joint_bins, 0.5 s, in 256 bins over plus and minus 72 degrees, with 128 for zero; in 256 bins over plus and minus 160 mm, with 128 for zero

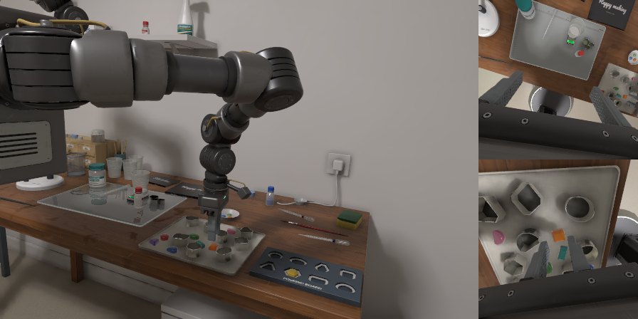R joints 94 33 -125 107 -58 -6 51, 477 -265 812, 0 0 -100, -94 -34 0, 31. L joints 143 27 -111 132 -70 25 -153, 425 201 1161, 25 7 -97, 28 -96 0, 110. Torso joints 731. Base. Camera -191 -743 1209, 83 51 -22, 54 -84 6

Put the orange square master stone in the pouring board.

123 127 127 124 131 125 125 72 128 128 128 128 128 128 128 255 128 128 128 128
